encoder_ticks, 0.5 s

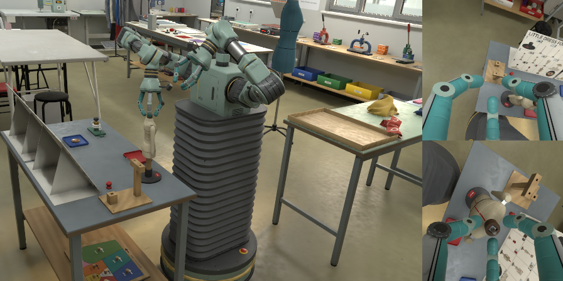R joints 118 17 -98 110 -97 82 -110, 426 37 309, 14 22 -97, 99 -6 13, 37, tips 0 -27 147, 23 13 147, -23 13 147. L joints 121 57 -65 122 -131 131 -27, 430 271 499, 64 -6 -77, 52 -70 49, 32, tips 0 24 146, 21 -12 146, -21 -12 146. Torso joints 336. Base. Camera 1238 1471 882, -58 -72 -38, -80 60 8
3390,2237,935,3296,950,2983,800,37,0,-27,147,23,13,147,-23,13,147,3429,2699,1307,3438,556,3544,1738,32,0,24,146,21,-12,146,-21,-12,146,336,0,0,2048

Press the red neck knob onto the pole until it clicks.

3441,2263,961,3256,1004,3039,745,39,0,-27,147,24,14,147,-24,14,147,3430,2699,1307,3438,556,3544,1739,32,0,25,146,21,-11,147,-20,-11,147,336,0,0,2048
